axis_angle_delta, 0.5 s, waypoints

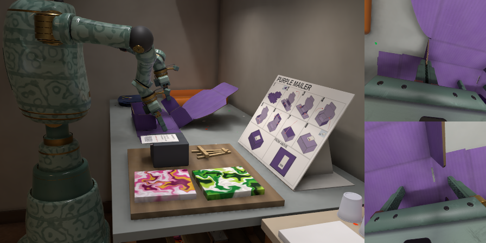R 462 -84 838, 41 1 -91, 2 -100 0, 110. L 527 138 915, 27 1 -96, 0 -100 -1, 3. Base. Camera 265 -1495 1237, 19 95 -26, 98 -20 1

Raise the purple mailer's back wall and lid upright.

right position: 0.1 -0.1 -0.9; rotation: 0.22 -0.12 -0.97 1.1
left position: -6.8 -0.3 -3.8; rotation: -0.08 -0.99 -0.08 8.1; gripper: 0.3
